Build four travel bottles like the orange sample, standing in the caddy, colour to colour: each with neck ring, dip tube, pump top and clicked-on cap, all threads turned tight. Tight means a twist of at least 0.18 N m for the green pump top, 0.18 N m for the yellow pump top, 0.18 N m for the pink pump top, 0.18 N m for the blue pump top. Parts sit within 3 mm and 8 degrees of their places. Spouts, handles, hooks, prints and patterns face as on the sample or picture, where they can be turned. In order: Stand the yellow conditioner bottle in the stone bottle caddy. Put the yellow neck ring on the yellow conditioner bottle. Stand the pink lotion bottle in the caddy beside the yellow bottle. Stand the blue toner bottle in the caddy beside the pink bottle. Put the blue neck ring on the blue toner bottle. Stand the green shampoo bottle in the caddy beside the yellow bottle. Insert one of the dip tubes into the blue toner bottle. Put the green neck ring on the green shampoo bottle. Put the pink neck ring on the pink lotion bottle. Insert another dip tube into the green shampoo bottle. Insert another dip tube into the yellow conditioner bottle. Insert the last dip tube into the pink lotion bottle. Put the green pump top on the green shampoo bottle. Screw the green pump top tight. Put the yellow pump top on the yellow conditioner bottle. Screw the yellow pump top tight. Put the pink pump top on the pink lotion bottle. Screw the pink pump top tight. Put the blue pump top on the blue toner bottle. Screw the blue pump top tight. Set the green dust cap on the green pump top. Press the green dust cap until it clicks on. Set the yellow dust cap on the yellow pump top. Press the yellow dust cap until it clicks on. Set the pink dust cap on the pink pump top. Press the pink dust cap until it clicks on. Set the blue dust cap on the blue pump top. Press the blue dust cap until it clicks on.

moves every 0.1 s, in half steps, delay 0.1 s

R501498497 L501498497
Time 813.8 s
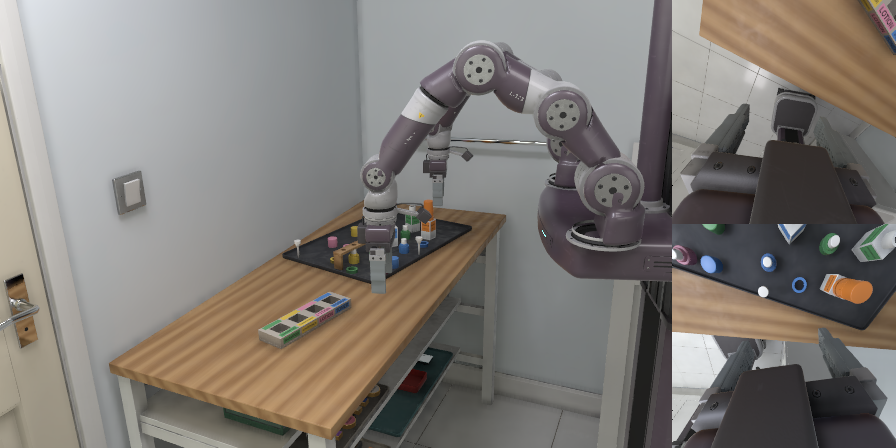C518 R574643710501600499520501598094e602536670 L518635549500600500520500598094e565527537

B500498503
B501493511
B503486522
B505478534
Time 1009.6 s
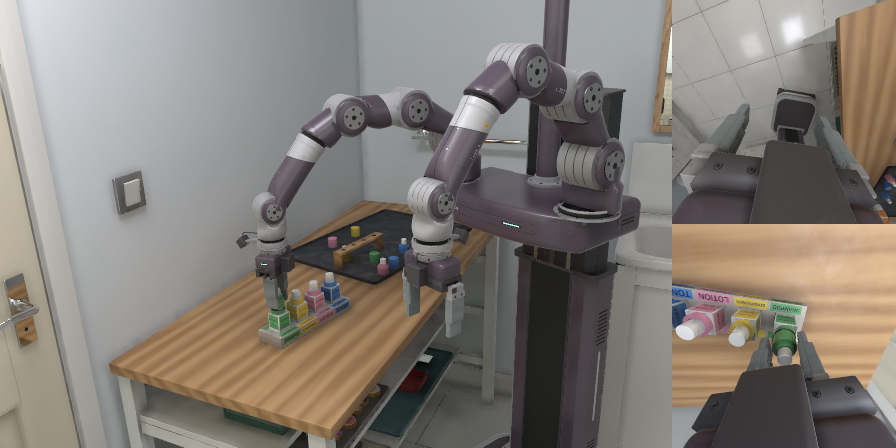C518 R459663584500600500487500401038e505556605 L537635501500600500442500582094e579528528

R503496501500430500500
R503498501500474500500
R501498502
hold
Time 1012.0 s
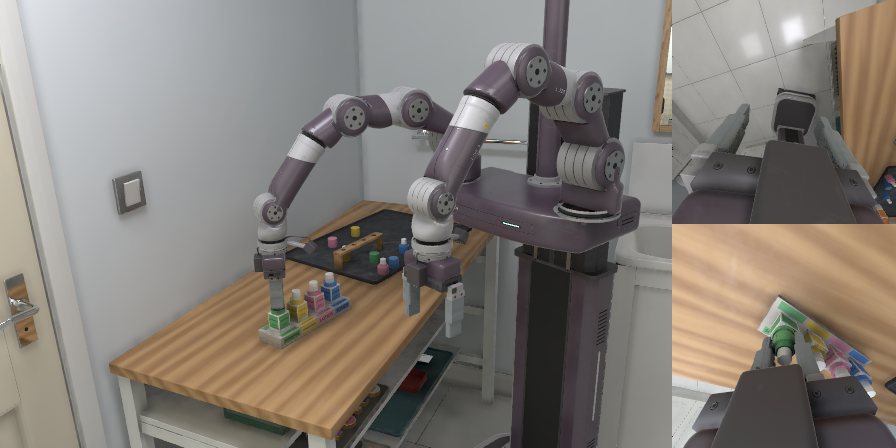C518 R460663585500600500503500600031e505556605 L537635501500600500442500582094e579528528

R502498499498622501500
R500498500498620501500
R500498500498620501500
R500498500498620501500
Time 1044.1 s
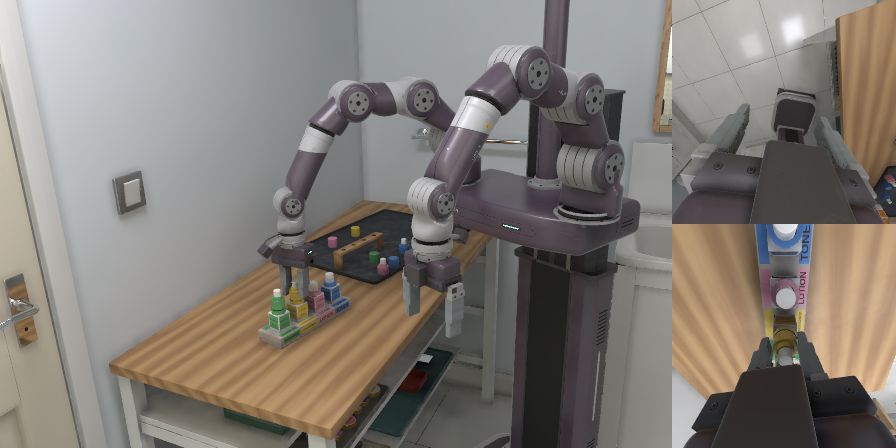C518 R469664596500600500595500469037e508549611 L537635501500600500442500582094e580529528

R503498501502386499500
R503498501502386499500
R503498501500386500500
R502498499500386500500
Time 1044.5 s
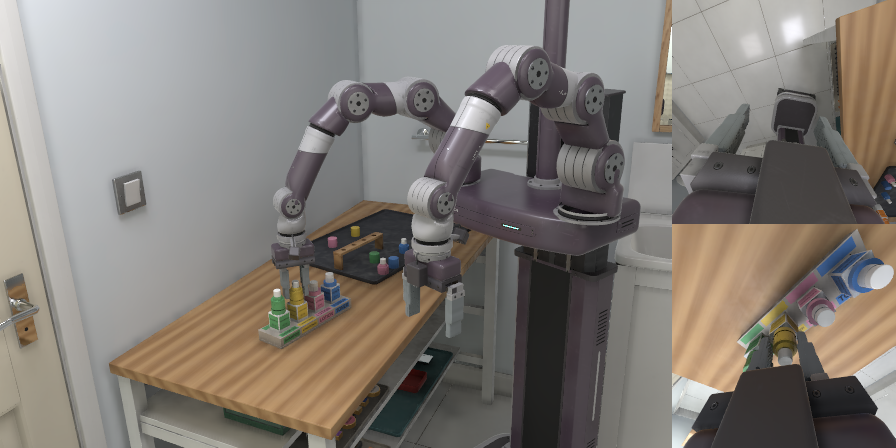C518 R470664596500600500591500541037e508549611 L537635501500600500442500582094e580529528

R502498499501388502500
R500498500501412502487
R503498501500456500500
hold
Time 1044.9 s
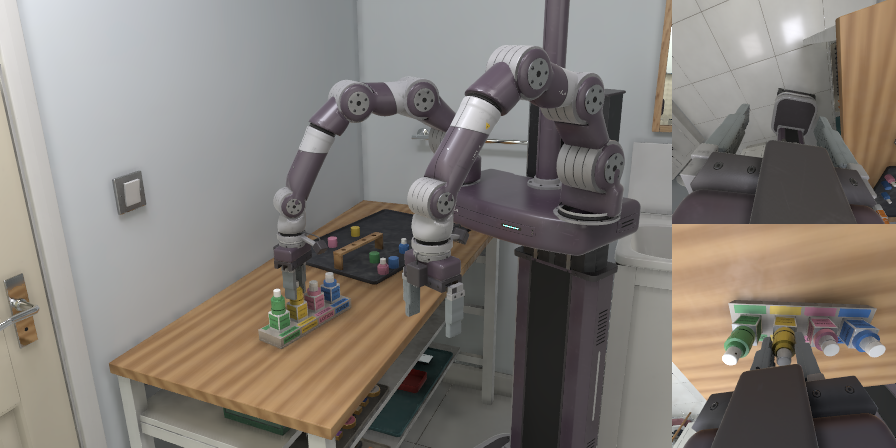C518 R469664596500600500543500590031e508549611 L537635501500600500442500582094e580529528

hold
R503498501500526500500
R503498501500570500490
R503500501500602500500
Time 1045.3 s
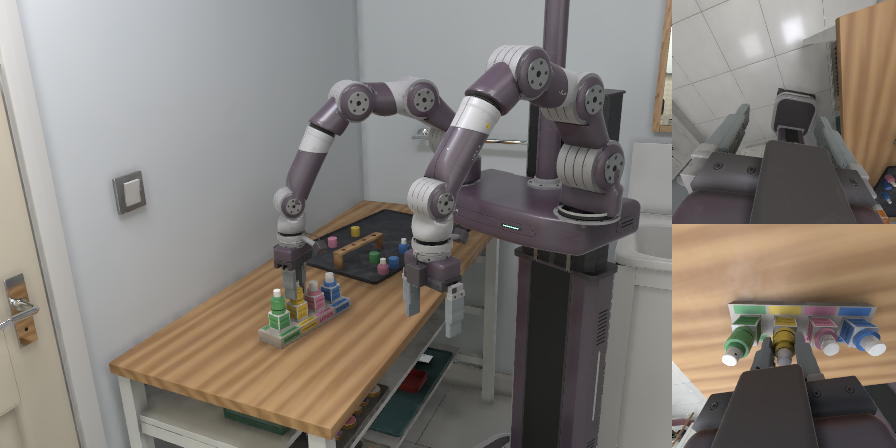C518 R470664596500600500554500584031e508549611 L537635501500600500442500582094e580529528

R500500500500614500500
R500500500498616501500
R500500500498616501500
R500498500498616501500
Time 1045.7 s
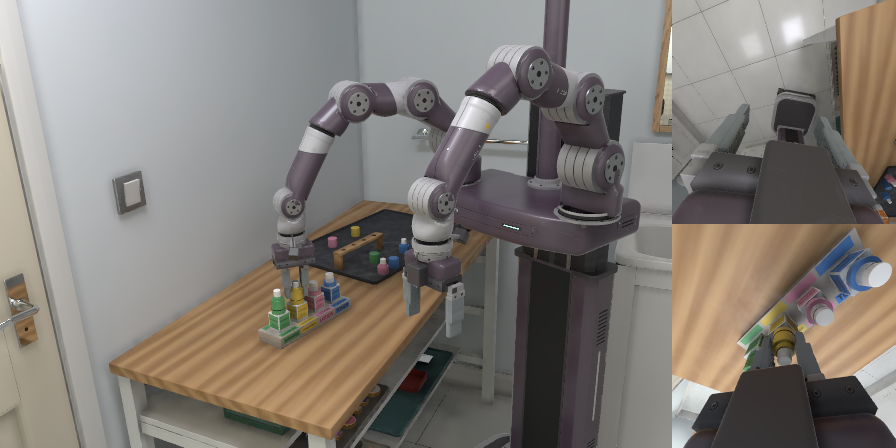C518 R470664596501600500598499519031e508550611 L537635501500600500442500582094e580529528

R500498500498616501500
R500498500499618503500
R501498502501616502500
R500498500500592500500
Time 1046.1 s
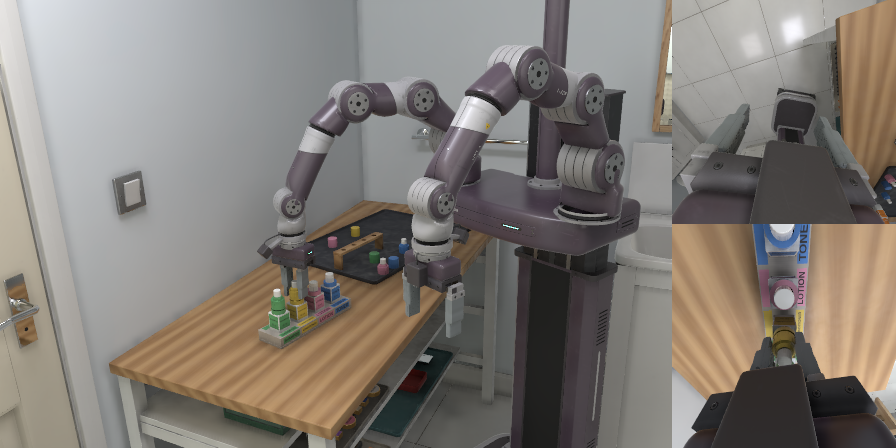C518 R470664596500600500580500440032e508550611 L537635501500600500442500582094e580529528

R500498500500548500500
hold
hold
R501498502501502502510
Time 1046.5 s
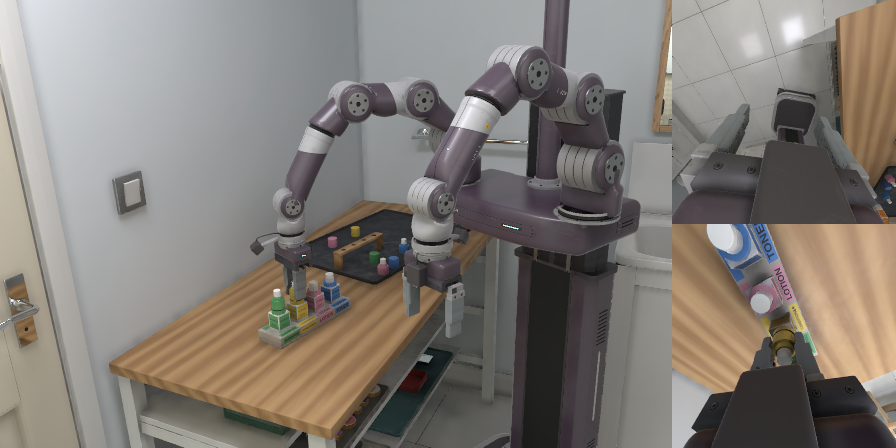C518 R470664596501600500558500419031e508550611 L537635501500600500442500582094e580529528

R501498502501502502509
hold
hold
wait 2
R503484501
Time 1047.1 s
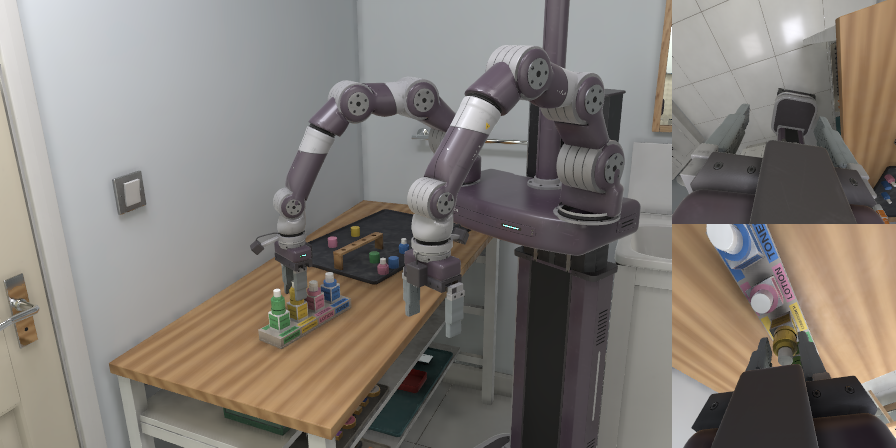C518 R469664596500600500557500418040e508550611 L537635501500600500442500582094e580529528

R504466501
R509446508500496500500
R517434520500486500500
R540440550500464500500
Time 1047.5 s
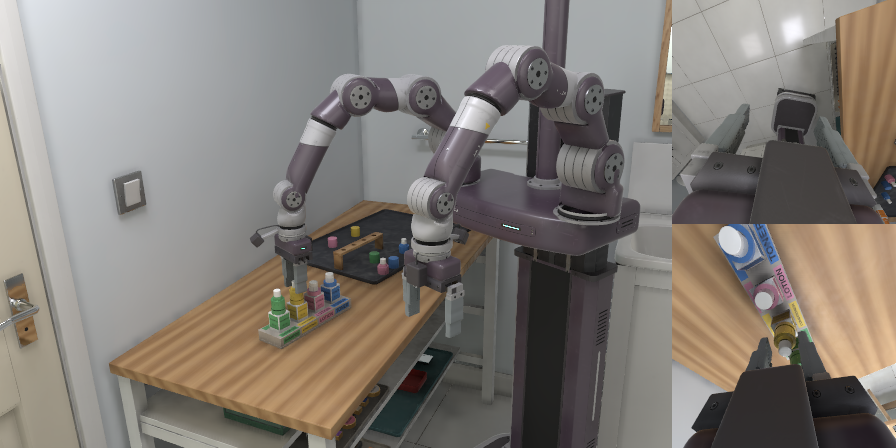C518 R470656597499600500559500420040e512541613 L537635501500600500442500582094e580529528

R562456581500440500503
R574476598501428497500
R578492603501426497500
R578506603502424499500e518472555 Le497504499
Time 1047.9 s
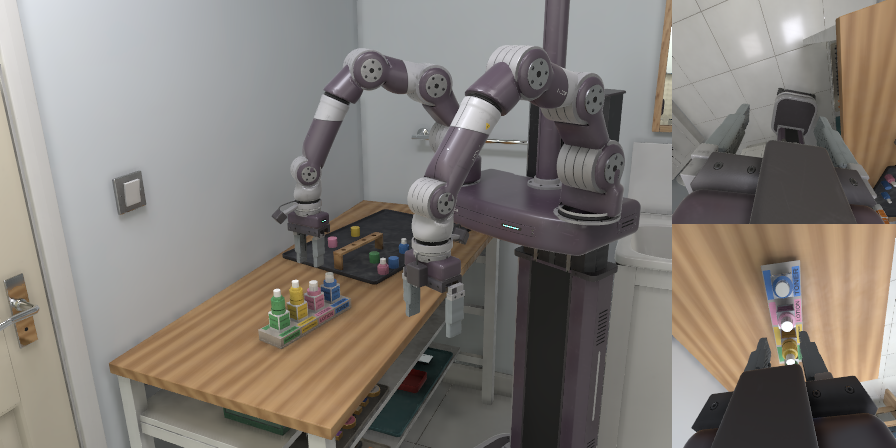C518 R481648611499600499584500446043e518532622 L537635501500600500442500582094e580529528

R578512603504424499500
R578516603504424499500
R579520605502424499500
R578522603502424499500
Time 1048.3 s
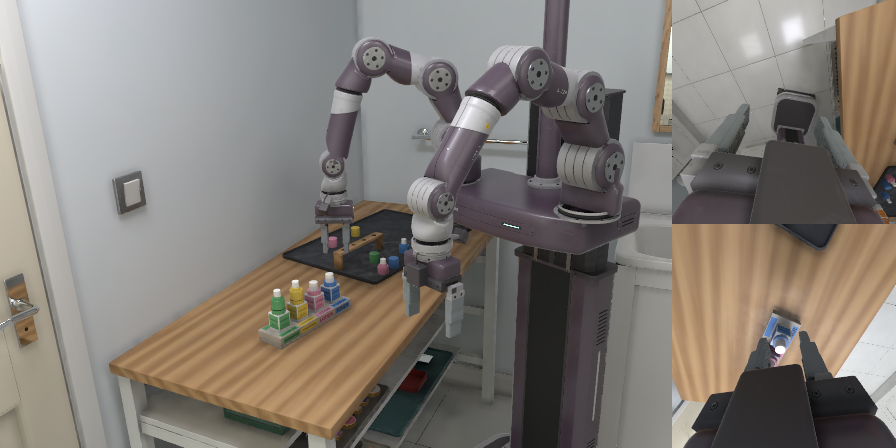C518 R497650633500600499600500499043e522527634 L537635501500600500442500582094e579530528

R578526603504426499500
R578532603504426499500e514522582
R577534599502428499500
R569536589501436497500
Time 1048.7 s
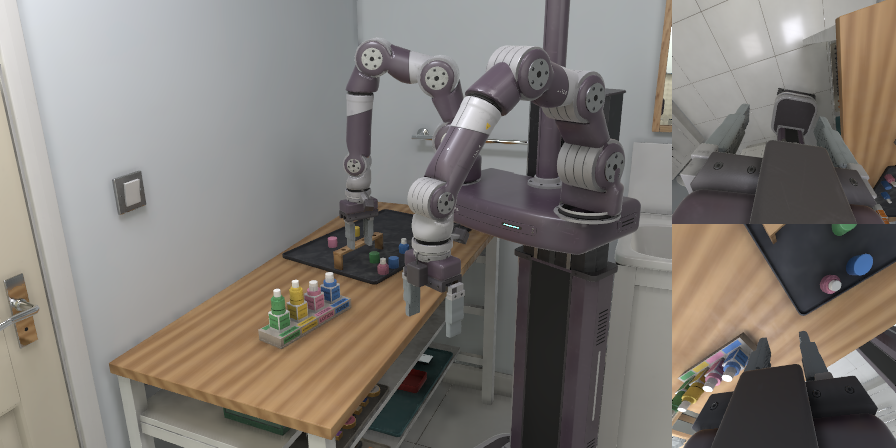C518 R513656654499600500586500551043e525529651 L537635501500600500442500582094e580530528

R557532576501444497500
R543528562502456499500
R533526544502468499500
R518524528502482499500
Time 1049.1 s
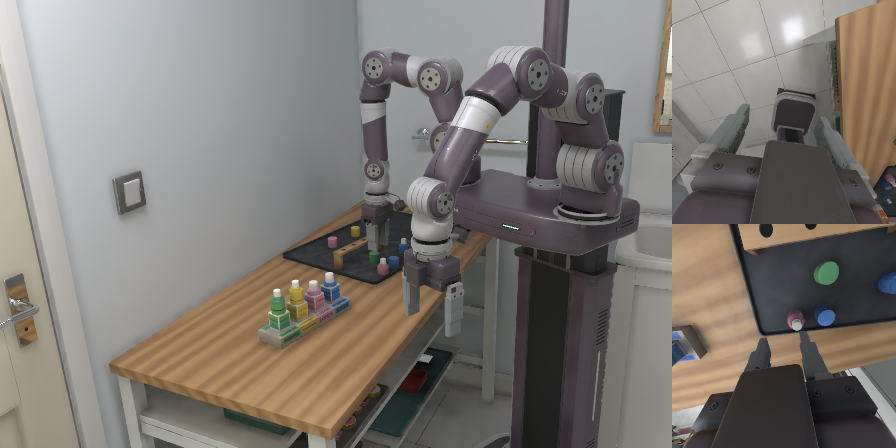C518 R525664669500600499558501581043e531536666 L537635501500600500442500582094e580530528

R507518515502492499500
R502508508502496499500
hold
hold
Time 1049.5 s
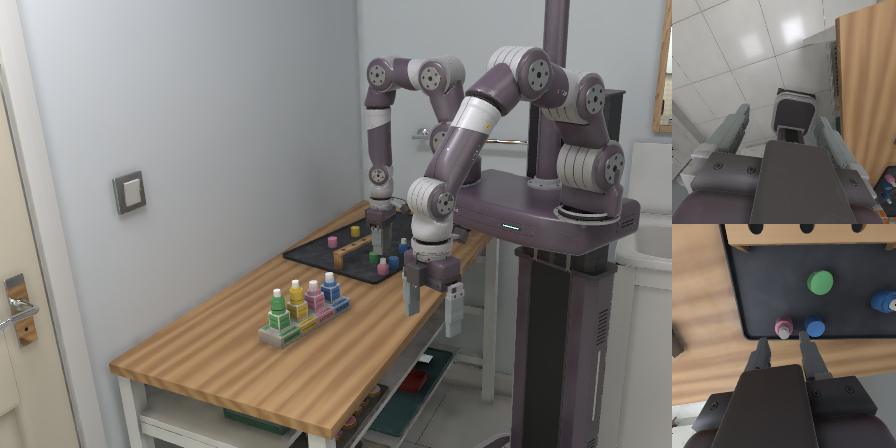C518 R528668673500600499551501586043e534541668 L537635501500600500442500582094e580530528

R504498499
hold
hold
hold
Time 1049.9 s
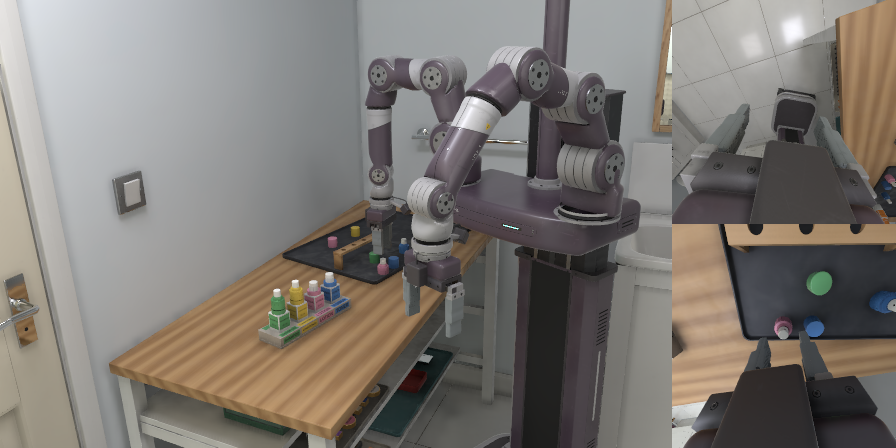C518 R528668673500600500551500586043e534541668 L537635501500600500442500582094e580530528

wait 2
R502512499
R501528497
R501546497
R501554497
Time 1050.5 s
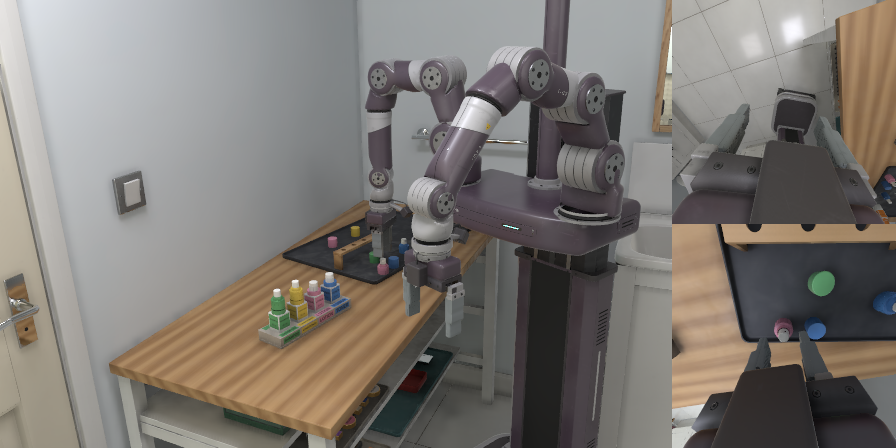C518 R528671673500600500551500586043e534544668 L537635501500600500442500582094e580530528

R502548499
R503536501
R503522501
R502510499
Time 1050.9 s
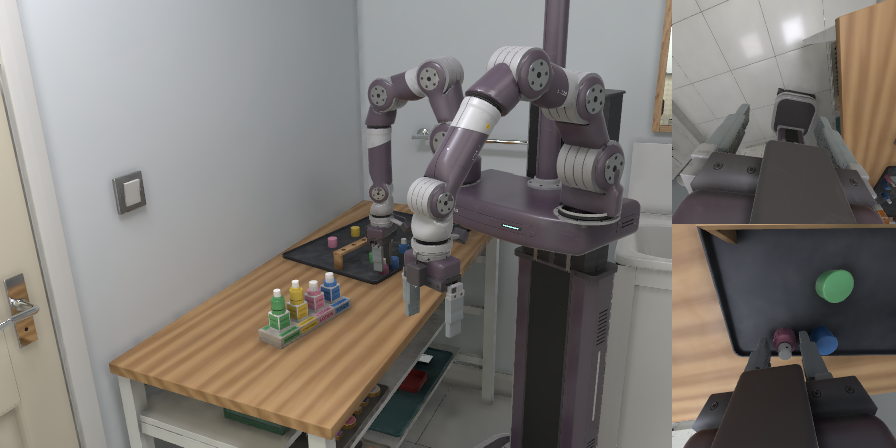C518 R528681673500600499551500586043e534554668 L537635501500600500442500582094e580530528

hold
hold
hold
R502498499500500500481
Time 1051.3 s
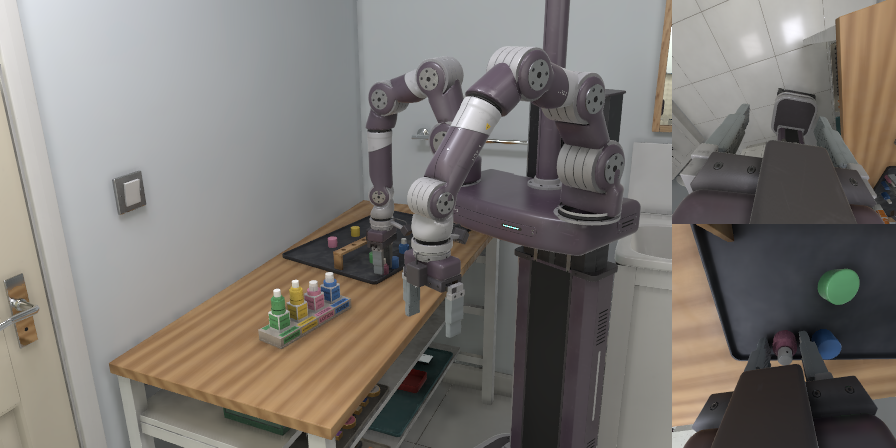C518 R528683673500600500551500586043e534556668 L537635501500600500442500582094e580530528

hold
R503500501
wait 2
R502500499500500500490
hold
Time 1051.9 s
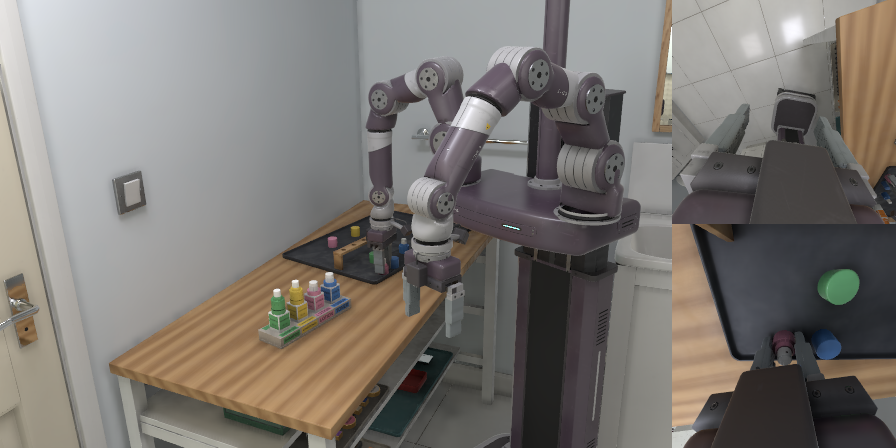C518 R528683673500600500551500586031e534556667 L537635501500600500442500582094e580530528

hold
hold
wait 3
Re500502500
Re496500506
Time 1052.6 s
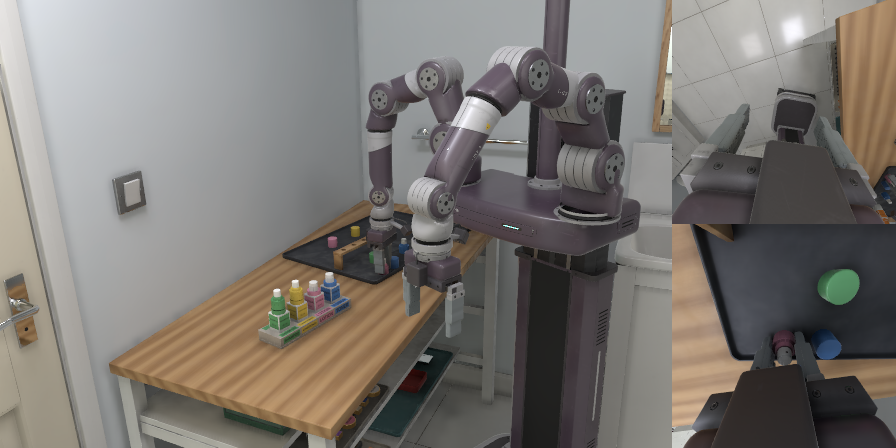C518 R528683673500600500551500586031e534556667 L537635501500600500442500582094e580530528

Re472498524
Re440496549 Le500502500
hold
R501496502
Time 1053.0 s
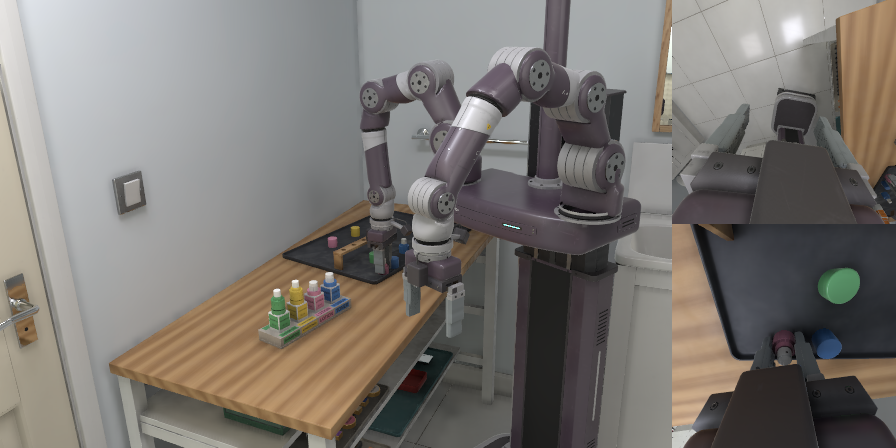C518 R528683672501600500551500586031e528555672 L537635501500600500442500582094e580530528

R500482500501500502500
R498466494501492502500
R489456480500470500500
R479454467500448500500
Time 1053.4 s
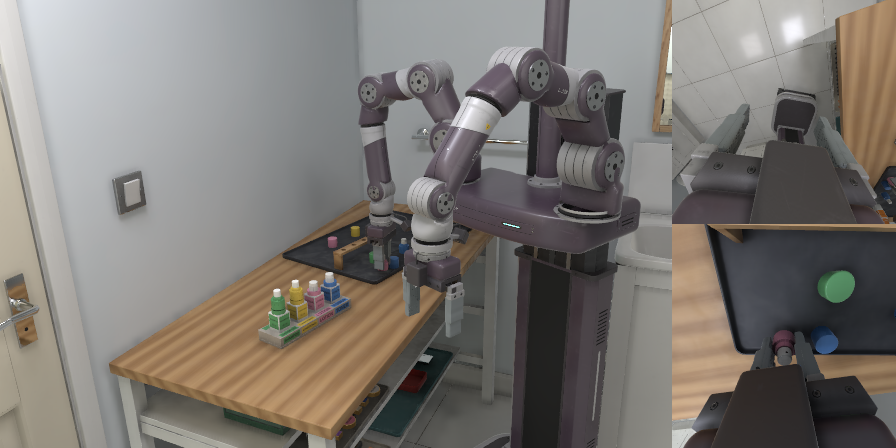C518 R527677671500600500542500591031e527550671 L537635501500600500442500582094e580530528

R469456456500428500500
R464458447500414500500
R460462444500410500500
R462464443500408500500
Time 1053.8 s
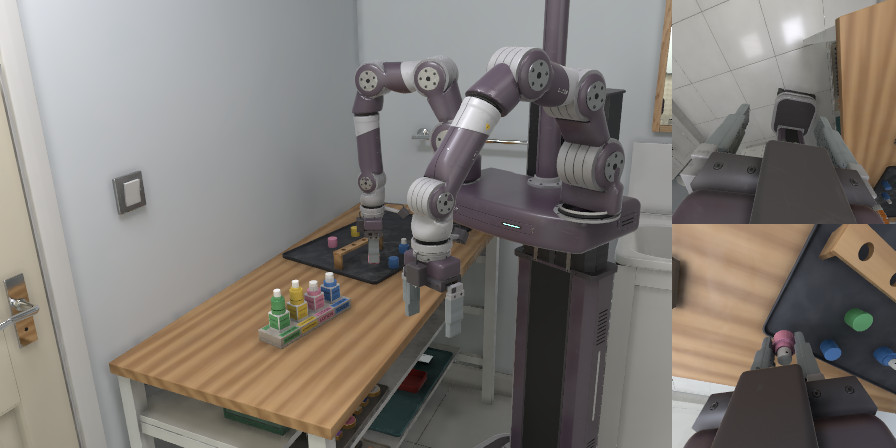C518 R520669662500600500493500600031e525543661 L537635501500600500442500582094e580530528

R463468445500408500500
R462470443500408500500
R462474443500408500500e470476453
R462476443500408500500e488482451
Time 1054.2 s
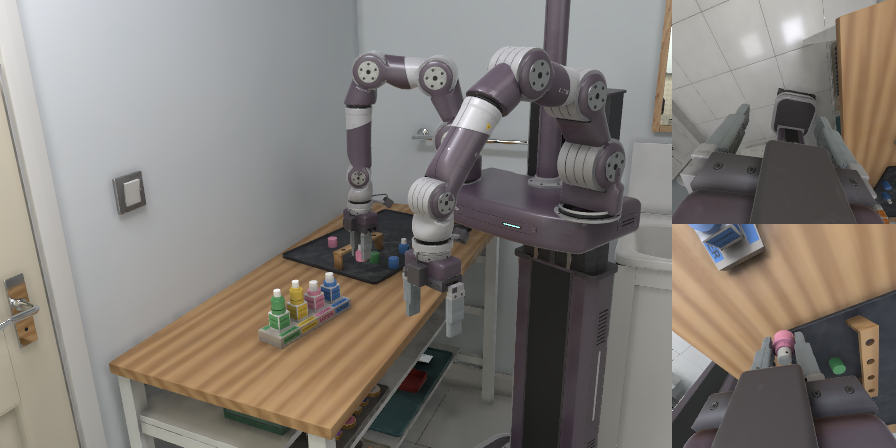C518 R511662650500600501432500573031e522536649 L537635501500600500442500582094e580530528

R464476442500408500500e493486454
R464476440500408500500e496486455
R462476443500408500500
R460476444498408501500
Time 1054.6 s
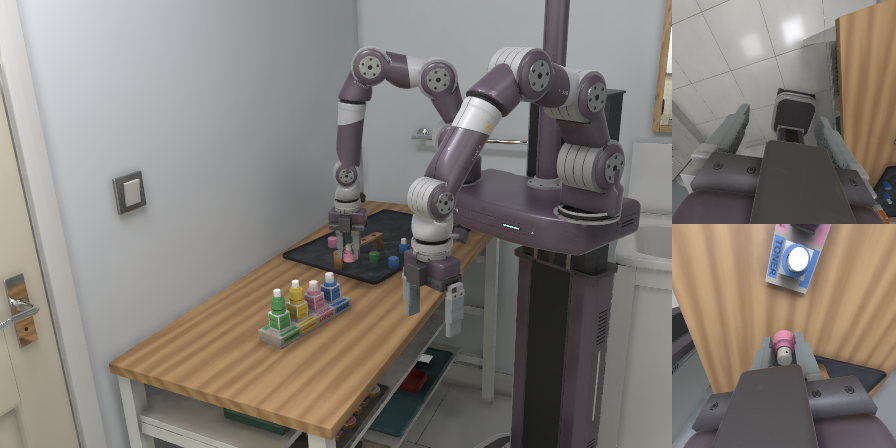C518 R502658639500600501401500515031e521533639 L537635501500600500442500582094e580530529

R460480444497408499500e499496479 Le494494496
R460482444499408498500
R460482444500408500500
R460482444501408502500
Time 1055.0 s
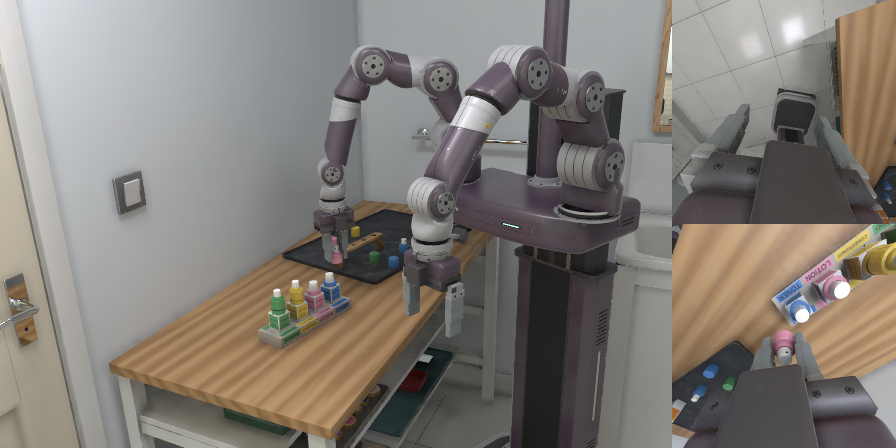C518 R493654627501600500414501449031e521531631 L537635501500600500442500582094e579529528

R460484444498408501500
R461488445498412501500
R465492452498420501500
R472496459498432501500
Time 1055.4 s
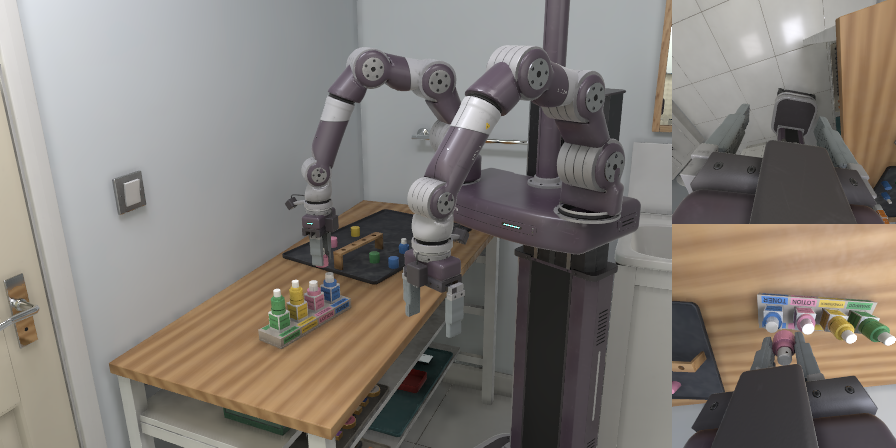C518 R484651614501600500470500405031e518533623 L537635501500600500442500582094e580529528

R477502468498446501500
R484508476501460502500
R491510486501474502500
R498510492498486501500
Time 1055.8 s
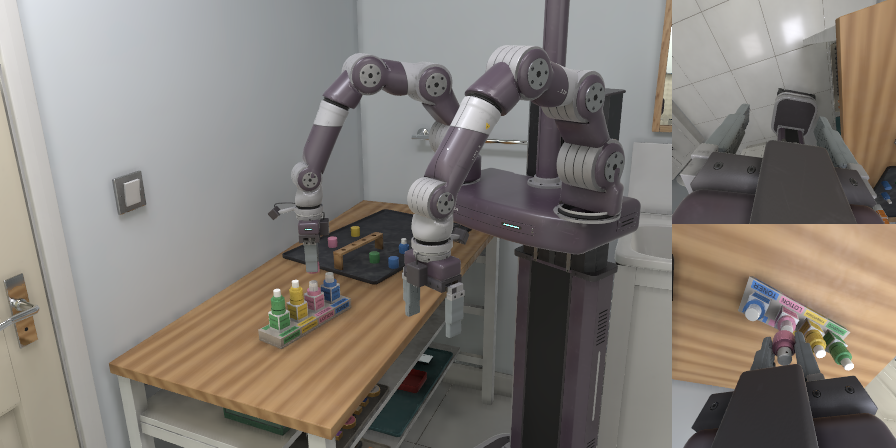C518 R480652609500600500499500400031e517535620 L537635501500600500442500582094e580529528

hold
hold
hold
hold
hold
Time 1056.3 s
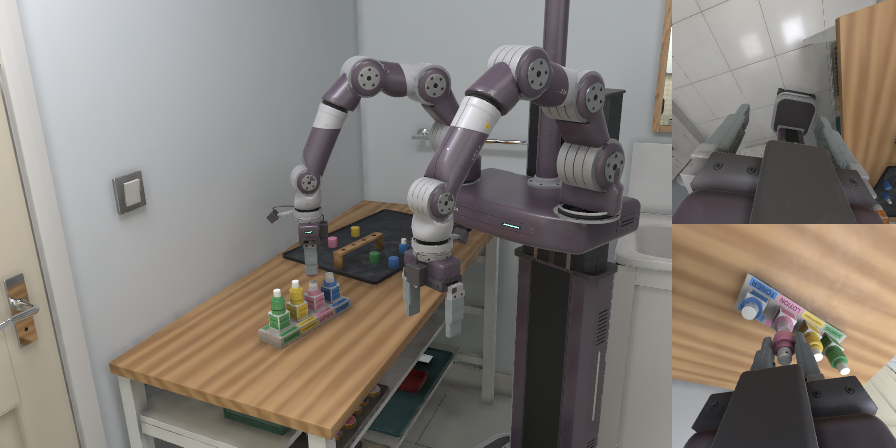C518 R480653608501600499503499400031e516537619 L537635501500600500442500582094e580529528

hold
R500506500
R502514499501500502500
R503520501
R503524501
R503522501
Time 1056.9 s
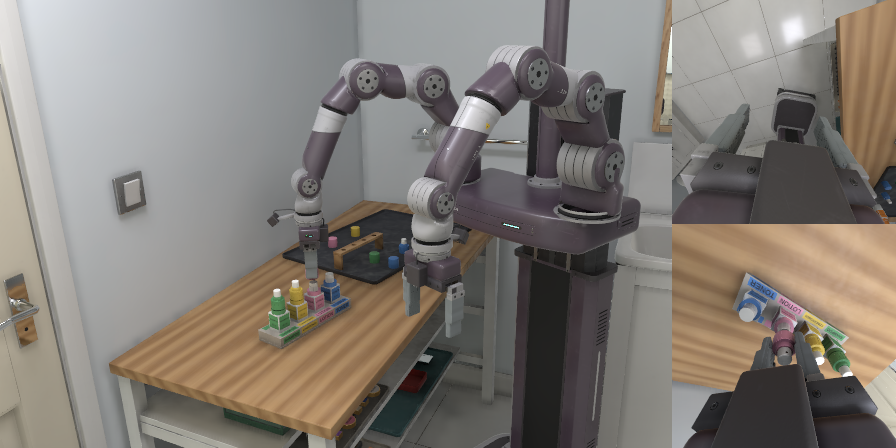C518 R480657608500600500503500400031e514540619 L537635501500600500442500582094e580529528

R502516499501502502500
R503512501500516500500
R503514501500530500500
R503516501500536500500
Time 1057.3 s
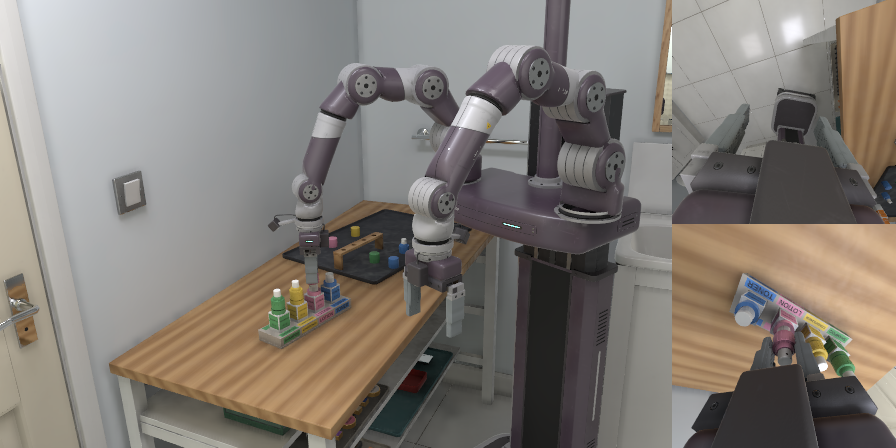C518 R479659608500600499498499400031e513541618 L538635501500600500442500582094e579529528

R504516501502536499500
R503510501502522499500
R504506501500508500500
hold
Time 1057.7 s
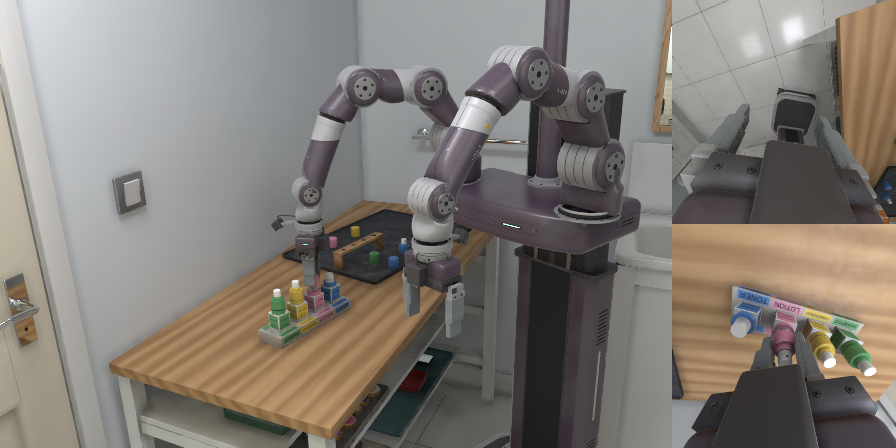C518 R479661608499600500476500403031e513542618 L537635501500600500442500582094e579530528

hold
R503504501499496498500
R503502501499490498500
R503500501499484498500
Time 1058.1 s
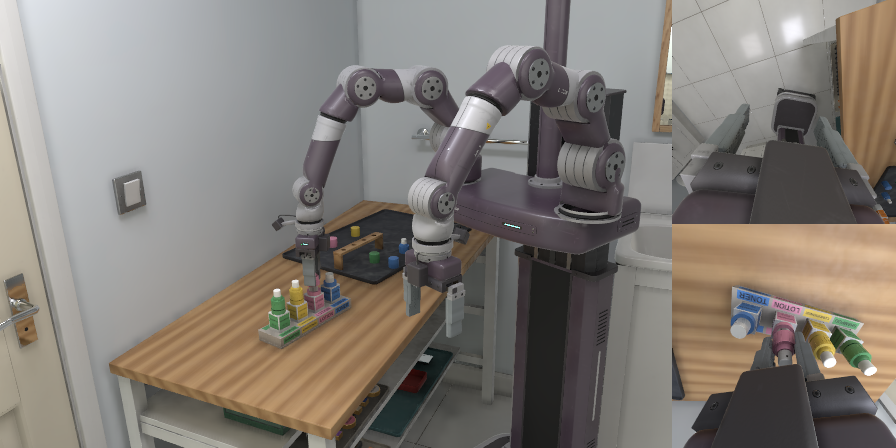C518 R479661608499600500477500403031e513542618 L537635501500600500442500582094e579530528

R503498501500480500500
R503496501500478500500
R503494501500476500500
R502492499500480500500
